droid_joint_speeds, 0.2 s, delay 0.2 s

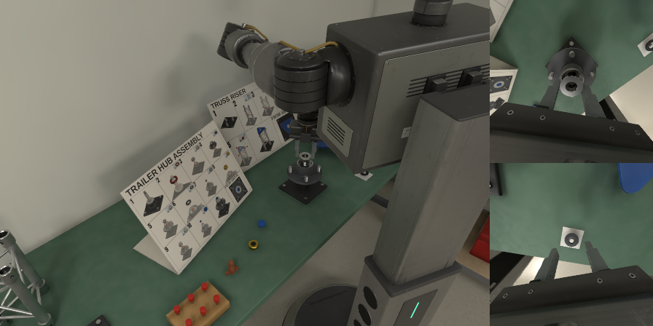R joints 72 21 -122 117 -62 -32 -47, 323 -167 66, 0 0 -100, 77 -64 0, 50. L joints 86 6 -118 121 -67 -18 -11, 345 83 159, 0 0 -100, -54 -84 0, 42. Torso joints 894. Base. Camera -504 556 885, 75 -22 -62, -32 -95 -4

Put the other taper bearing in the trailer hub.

[0.00, 0.00, 0.00, 0.00, 0.00, 0.00, 0.00, 0.54, -0.11, 0.00, -0.05, -0.12, 0.05, -0.08, -0.12, 0.69, 0.000, 0.000, 0.000, 0.00]
